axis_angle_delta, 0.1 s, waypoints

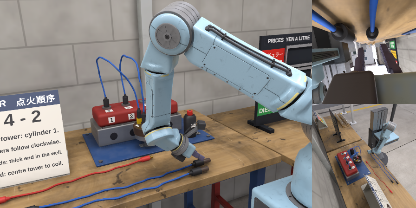R 185 -349 49, -77 -2 -64, 2 -100 1, 35. Base. Camera 615 355 489, -36 -89 -29, -92 38 -4

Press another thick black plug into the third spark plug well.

position: -0.6 -0.8 -2.0; rotation: -0.22 -0.59 -0.78 0.5
base: 0.0 0.0 0.0
